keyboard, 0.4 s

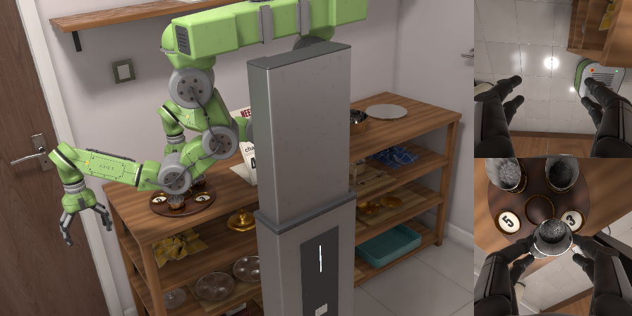R -266 765 1401, 2 100 -1, 100 -2 -9, 51, tips 18 -33 147, 18 34 148, -18 42 146, -18 -41 147. L -527 762 1113, 0 100 -1, 85 1 53, 99, tips 18 58 147, 18 -58 147, -18 -58 146, -18 58 146. Base. Camera 883, -4 45 89, 100 9 0

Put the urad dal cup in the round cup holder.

R> a78 f8 w7 q10 x15
